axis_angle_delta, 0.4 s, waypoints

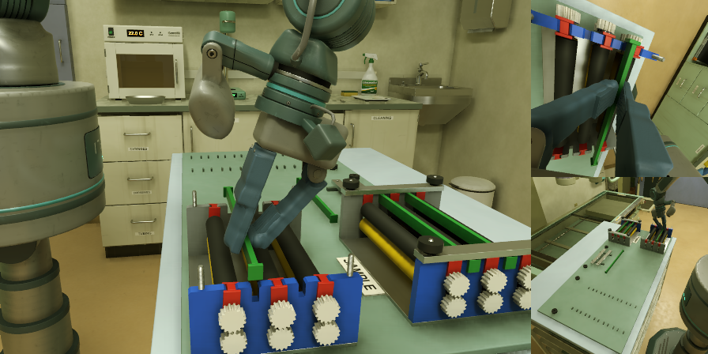R 373 -509 110, -34 2 -94, -94 6 34, 5. Base. Camera 296 -905 296, 24 93 -28, 97 -25 1

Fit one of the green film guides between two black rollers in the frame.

position: 0.1 0.0 -0.6; rotation: -0.22 -0.98 0.00 1.2; gripper: 0.0
base: 0.0 0.0 0.0
